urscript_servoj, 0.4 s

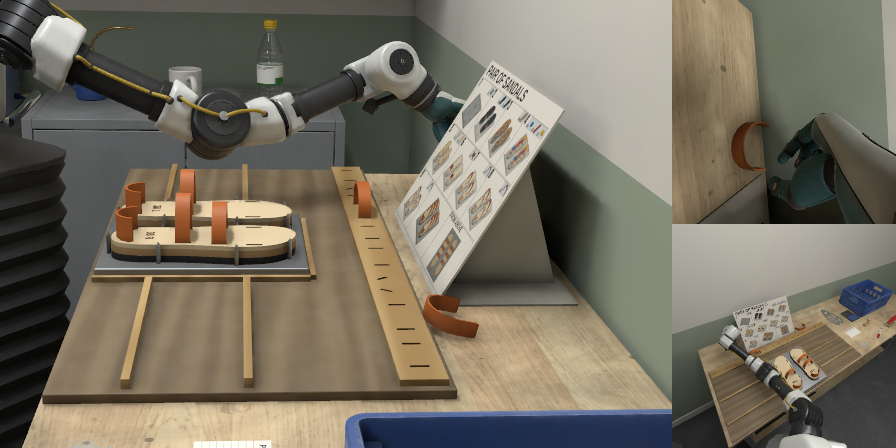R joints 50 43 56 8 -64 -22, 541 -709 76, -12 -55 -82, 98 -21 0, 8, tips 15 30 125, 15 63 125, 6 43 75, -10 40 66, -22 39 60. Torso joints 315. Base. Camera -1109 -1596 525, 78 55 -29, 58 -81 3
servoj([0.8666, 0.7427, 0.9770, 0.1375, -1.1187, -0.3762])
rq_move(234)
set_thumb([0.015, 0.030, 0.125])
set_index([0.015, 0.063, 0.125])
set_middle([0.006, 0.043, 0.075])
set_ring([-0.010, 0.040, 0.066])
set_little([-0.022, 0.039, 0.060])
set_torso([0.315])
set_base([0.000, 0.000, 0.0000])

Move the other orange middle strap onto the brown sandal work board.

servoj([0.8748, 0.7626, 1.0210, 0.1573, -1.1560, -0.3760])
set_thumb([0.014, 0.031, 0.124])
set_index([0.015, 0.063, 0.126])
set_ring([-0.010, 0.040, 0.067])
set_little([-0.021, 0.039, 0.060])
set_torso([0.294])
